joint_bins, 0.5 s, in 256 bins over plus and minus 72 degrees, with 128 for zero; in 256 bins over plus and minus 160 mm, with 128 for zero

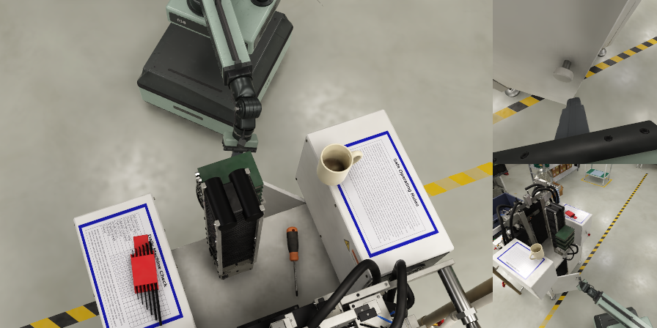R joints -40 3 -20 -66 -166, 578 348 508, 51 3 -86, 45 -86 23, 0. Torso joints 229. Camera 1325 687 2514, -36 -14 -92, -42 91 2

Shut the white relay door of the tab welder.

111 128 103 145 137 0 128
